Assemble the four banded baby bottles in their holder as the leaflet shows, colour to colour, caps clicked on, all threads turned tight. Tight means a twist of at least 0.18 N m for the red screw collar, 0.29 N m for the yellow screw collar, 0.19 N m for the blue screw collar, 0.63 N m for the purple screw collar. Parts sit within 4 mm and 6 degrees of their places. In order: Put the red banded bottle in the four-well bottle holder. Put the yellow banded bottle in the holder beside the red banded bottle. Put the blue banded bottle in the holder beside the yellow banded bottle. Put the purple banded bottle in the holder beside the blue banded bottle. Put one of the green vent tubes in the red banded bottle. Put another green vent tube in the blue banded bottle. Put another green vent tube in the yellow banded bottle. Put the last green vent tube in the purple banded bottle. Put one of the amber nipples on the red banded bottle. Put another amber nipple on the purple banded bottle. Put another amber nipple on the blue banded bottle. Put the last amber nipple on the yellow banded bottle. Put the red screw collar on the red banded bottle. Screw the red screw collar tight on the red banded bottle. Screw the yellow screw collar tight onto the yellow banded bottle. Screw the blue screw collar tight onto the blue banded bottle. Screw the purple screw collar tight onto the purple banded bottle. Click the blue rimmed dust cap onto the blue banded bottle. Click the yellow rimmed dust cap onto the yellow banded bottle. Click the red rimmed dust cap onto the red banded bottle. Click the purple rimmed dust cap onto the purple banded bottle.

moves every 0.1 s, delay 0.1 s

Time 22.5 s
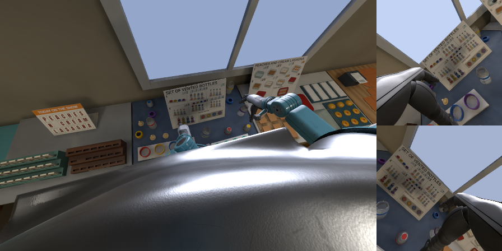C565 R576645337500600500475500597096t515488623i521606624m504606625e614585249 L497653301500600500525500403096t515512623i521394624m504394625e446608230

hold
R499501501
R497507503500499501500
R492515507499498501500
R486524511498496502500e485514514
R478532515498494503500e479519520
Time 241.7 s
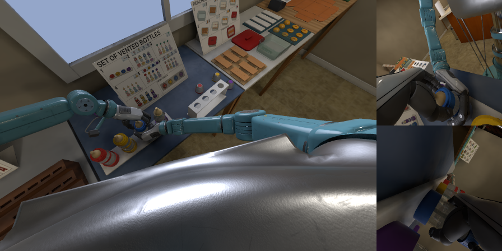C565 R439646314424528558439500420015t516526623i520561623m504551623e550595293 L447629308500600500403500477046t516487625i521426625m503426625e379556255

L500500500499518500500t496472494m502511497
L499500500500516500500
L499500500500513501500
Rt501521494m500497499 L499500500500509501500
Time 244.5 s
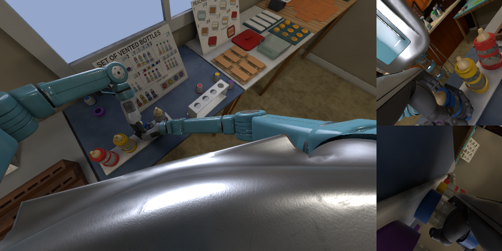C565 R439646314424528559439500421015t515526623i520561623m504551624e551595292 L446629308501600499456501590046t518487625i521426625m504426625e401558278

R500500500500500500500 L500500500500500500500t492473494
hold
hold
hold
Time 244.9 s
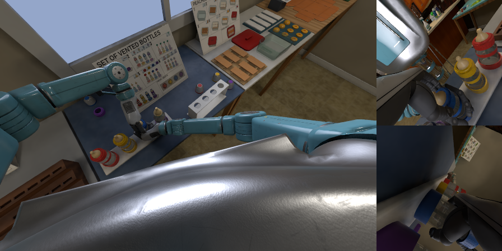C565 R439646314425528560437500422015t515526623i520561623m504551624e551595292 L446629308501600499457501590046t517487625i521426625m504427625e401558278

hold
Rt500519495i500490497m500498499 Lt496476495i500517496m501510497
R501500499t500509499i500495499m500499500 L500499500t496489499i500508499m501504499
Rt500499500i500501500m500501500 L500498500t499500500i500499500m500499500
R502499499t500499500i500501500 Lt500501500
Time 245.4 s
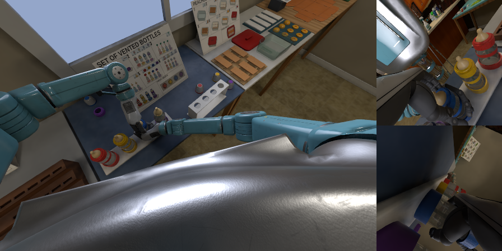C565 R439646314425528560438500422016t515526623i521561623m504551624e551595292 L446629308501600499457501590046t518487625i521426625m504427625e402558278

R502500499t500500499i500501500m500501500 L500498500t499501500i500499500m500498500
R502500499t500499500i500501500m500502500 L500498500t499502500i500499500m500498500
Rt500498500i500503500m500504500 L499496500t499504500i500497500m500496500
R502499499t500490501i500513501m500518501 L499492500500500500500t499507500i500489500m500488500
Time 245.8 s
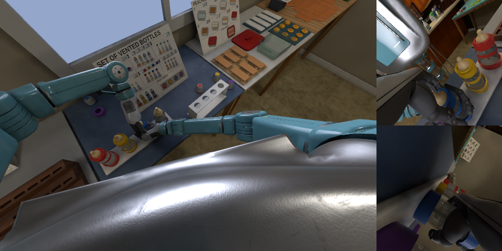C565 R439646313425528559438500421021t515522623i521564624m504553624e551595292 L446628308501600499458501591051t518490625i521423625m504424626e401558278

R503498497t500482501i500522501m500522501 L499485499500497500500t498506500i500489500m501487500
R506498495t500481501i500522501m500523501 L497479498500493500500t498503500i500493500m501492500
R511496492t500482501i500519501m500522501 L487480492500484500500t499500500
R517493487t501487500i500513500m500521500 L475485486500475500500e462490470
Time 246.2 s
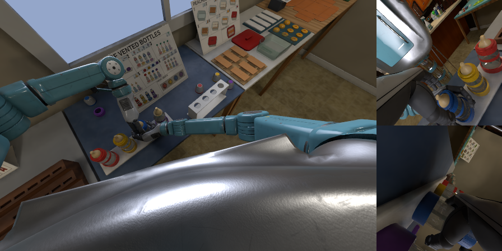C565 R441645312424528559438500421059t515506624i521585625m504575625e554595292 L445622307501600499453501589069t516496625i521412626m504411626e398555277

R527489478t501494500i500506500 L466494489500470500500e462492465
R536486471t501500500 L463503498499469500500
R535481474500502500500t500503500 L464509507499469500500
R528478484500503501500 L466511514500469500500
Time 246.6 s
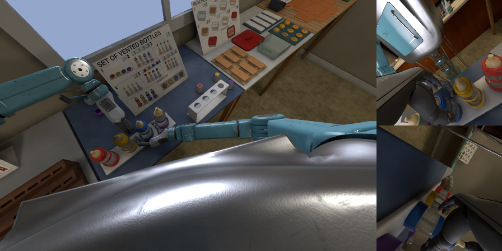C565 R452641304425528559438500421086t515495624i521597625m504596625e568597289 L433619304500600499422501563069t516495625i521412626m504411626e384553264

R527486502500504501500 L468511518500469500500
R531497519501505501500 L470511519500469500500
R533505526501505501500 L472511520500470500500e493500487
R531508524500504500500 L472511520501470500500
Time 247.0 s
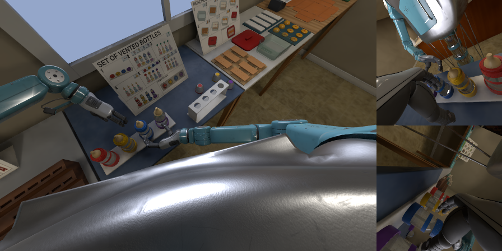C565 R465635304428528564434500425084t515498624i521597625m504596625e582596285 L419624311501600499402501522069t516495625i521412626m504411626e379554256

R524508520500504500500 L472511520501469501500
R518506515 L472511520500469501500
R510504508 L473510521500469500500
L473511520501469500500
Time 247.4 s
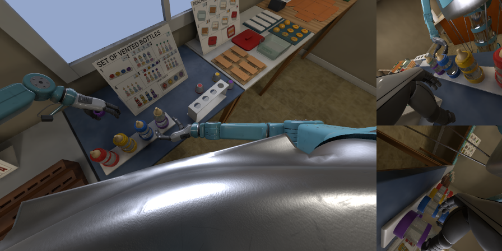C565 R475638312431527567430500428084t515498624i521597625m504596625e589593284 L407628319501600500403500477069t516495625i521412626m504411626e377555252

L472511520501469501500e498501496
L471511520500469501500e500500499
L471510521500469500500e501501502
L471512521501470500500
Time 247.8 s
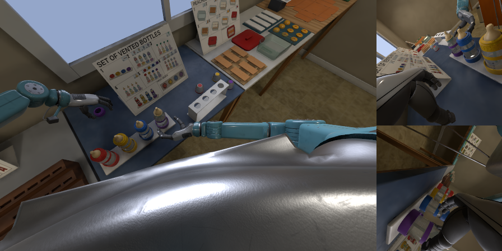C565 R476638313431527567430500429084t515498624i521597625m504596625e589593284 L395633328500600500423500436069t516495625i521412626m504411626e377556250

L470513522501470501500
L470515522500469501500
L472517522500470501500
L474520520500472501500
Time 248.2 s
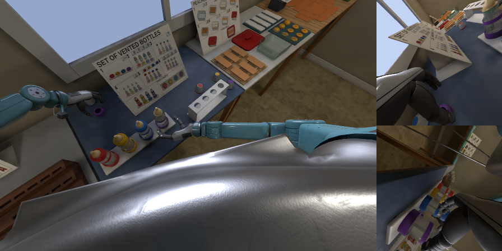C565 R476638313431527567430500429084t515498624i521597625m504596625e589593284 L383638337501600500459500409069t516495625i521412626m504411626e379558253

L482522514500479501500
L490521507501486501500
L496513503
L499505500500498501500
